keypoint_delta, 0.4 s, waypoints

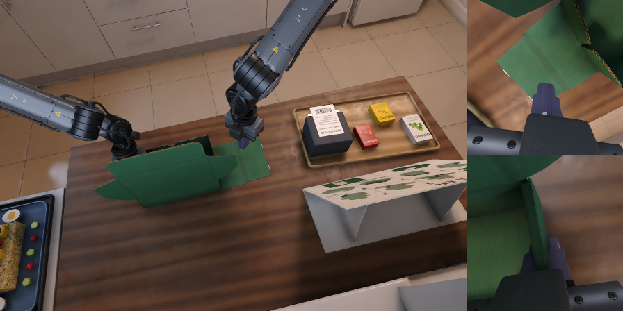R -347 790 342, 9 91 -41, -97 0 -22, 14. L -21 705 431, -5 100 -3, -83 -3 56, 0. Base. Camera 1594, -6 87 48, 100 7 0

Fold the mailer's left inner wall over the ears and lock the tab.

R499503501496498496505498498 L554546516498499485505499506 B500500500
